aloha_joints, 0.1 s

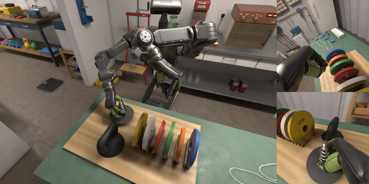R joints 72 21 -67 79 -105 51 -134, 581 60 57, -19 58 -79, 95 31 0, 22, tips 17 30 124, 25 59 124, 6 75 125, -10 41 57, -21 41 52. L joints 129 19 -121 67 -94 115 -47, 564 283 278, 23 18 -96, 19 -97 -14, 0, tips 11 -43 122, 22 -49 125, 4 -52 126, -12 -51 121, -27 -53 109. Torso joints 282. Base. Camera 941 395 637, -62 -41 -67, -54 84 -1
[2.258, 0.340, -2.111, 1.172, -1.635, 2.004, -0.826, 0.00, 0.011, -0.043, 0.122, 0.022, -0.049, 0.125, 0.004, -0.052, 0.126, -0.012, -0.051, 0.121, -0.027, -0.053, 0.109, 1.251, 0.368, -1.177, 1.379, -1.839, 0.883, -2.339, 0.23, 0.017, 0.030, 0.124, 0.025, 0.059, 0.124, 0.006, 0.075, 0.125, -0.010, 0.041, 0.057, -0.021, 0.041, 0.052, 0.282, 0.000, 0.000, 0.000]

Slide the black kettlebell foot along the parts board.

[2.258, 0.338, -2.111, 1.170, -1.635, 2.004, -0.827, 0.00, 0.013, -0.045, 0.122, 0.021, -0.047, 0.124, 0.004, -0.049, 0.125, -0.012, -0.051, 0.121, -0.028, -0.053, 0.109, 1.245, 0.421, -1.158, 1.385, -1.797, 0.893, -2.390, 0.07, 0.019, 0.063, 0.109, 0.021, 0.044, 0.118, 0.005, 0.053, 0.118, -0.010, 0.041, 0.057, -0.021, 0.041, 0.052, 0.282, 0.000, 0.000, 0.001]
